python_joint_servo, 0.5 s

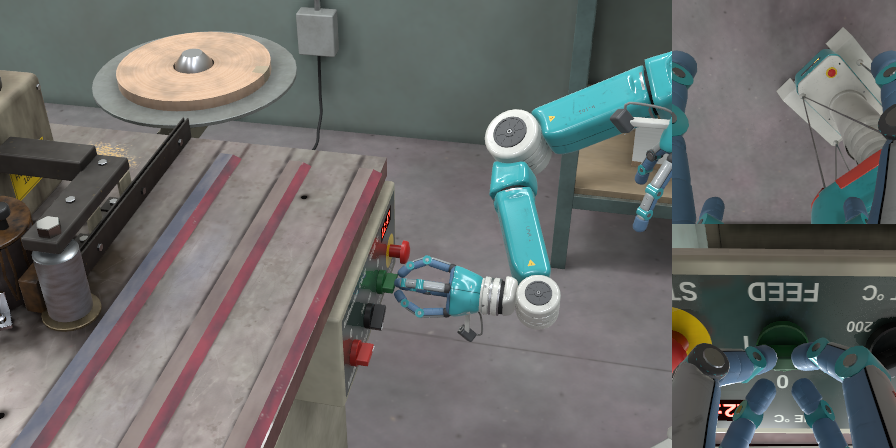R joints 61 49 -81 96 -20 -109 70, 586 -380 656, 71 -70 0, 50 51 70, 19, tips 0 -16 122, 16 0 123, 0 17 122, -17 0 122. L joints 133 33 -77 80 -57 98 -11, 419 -7 963, 0 0 -100, 0 -100 0, 126, tips 0 73 123, 73 0 123, 0 -73 123, -73 0 123. Torso joints 200. Camera 1239 634 1641, -38 -72 -58, -87 50 -5
right.servo_j([1.056, 0.853, -1.410, 1.676, -0.343, -1.896, 1.225])
right.gripper.move(0.019)
right.move_thumb(0.000, -0.016, 0.122)
right.move_index(0.016, 0.000, 0.123)
right.move_middle(0.000, 0.017, 0.122)
right.move_ring(-0.017, 0.000, 0.122)
left.servo_j([2.323, 0.580, -1.338, 1.401, -0.989, 1.717, -0.192])
left.gripper.move(0.126)
left.move_thumb(0.000, 0.073, 0.123)
left.move_index(0.073, 0.000, 0.123)
left.move_middle(0.000, -0.073, 0.123)
left.move_ring(-0.073, 0.000, 0.123)
torso.move(0.200)

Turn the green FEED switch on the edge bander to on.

right.servo_j([0.814, 0.704, -1.156, 1.826, -0.674, -1.999, 0.930])
right.gripper.move(0.059)
right.move_thumb(0.000, -0.036, 0.123)
right.move_index(0.037, 0.000, 0.123)
right.move_middle(0.000, 0.036, 0.123)
right.move_ring(-0.037, 0.000, 0.123)
left.servo_j([2.326, 0.581, -1.337, 1.398, -0.988, 1.720, -0.193])
torso.move(0.198)
